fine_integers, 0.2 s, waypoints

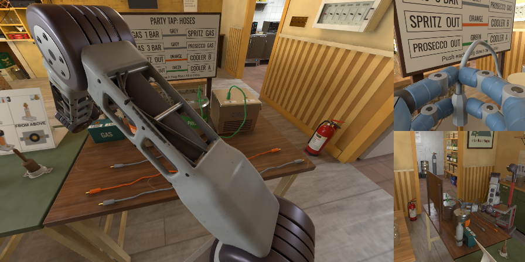R 1002 16 272, 47 -88 2, -88 -47 1, 0, tips 19 -7 147, 18 7 146, -18 13 146, -18 -13 146. Base. Head -35 38. Camera 300 141 547, 65 -45 -62, -57 -82 0
100203,1608,27187,15383,-9168,15689,0,1917,-690,14749,1842,680,14603,-1842,1270,14593,-1842,-1273,14553,0,0,0,-6052,6659

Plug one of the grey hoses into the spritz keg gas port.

100706,762,26891,15260,-9311,15732,0,1820,2901,12151,1842,-3790,10919,-1842,-3259,11227,-1842,3229,11291,7,0,2,-6043,6661
